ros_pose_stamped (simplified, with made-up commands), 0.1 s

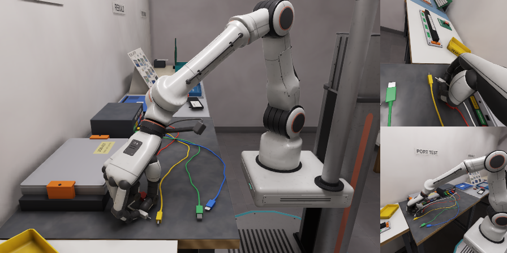R 520 408 -4, -3 3 -100, 63 78 0, 0, tips 25 54 154, 26 81 155, 9 62 95, -14 58 84, -30 58 76. Base. Camera 404 935 417, 0 -94 -35, -100 0 0
pose: {position: {x: 0.5201, y: 0.4078, z: -0.0038}, orientation: {x: -0.334, y: -0.942, z: -0.008, w: 0.017}}
gripper: {position: 0.0000}
thumb: {thumb_x: 0.0246, thumb_y: 0.0536, thumb_z: 0.1536}
index: {index_x: 0.0260, index_y: 0.0806, index_z: 0.1552}
middle: {middle_x: 0.0092, middle_y: 0.0617, middle_z: 0.0946}
ring: {ring_x: -0.0136, ring_y: 0.0582, ring_z: 0.0844}
little: {little_x: -0.0301, little_y: 0.0577, little_z: 0.0758}
base: {forward: 0.0000, left: 0.0000, turn_left: 0.000}

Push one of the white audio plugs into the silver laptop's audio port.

pose: {position: {x: 0.5187, y: 0.4047, z: 0.0078}, orientation: {x: -0.346, y: -0.938, z: -0.020, w: 0.019}}
thumb: {thumb_x: 0.0262, thumb_y: 0.0641, thumb_z: 0.1484}
index: {index_x: 0.0280, index_y: 0.0697, index_z: 0.1501}
middle: {middle_x: 0.0092, middle_y: 0.0617, middle_z: 0.0913}
ring: {ring_x: -0.0146, ring_y: 0.0592, ring_z: 0.0811}
little: {little_x: -0.0298, little_y: 0.0582, little_z: 0.0742}
base: {forward: 0.0001, left: 0.0002, turn_left: 0.000}
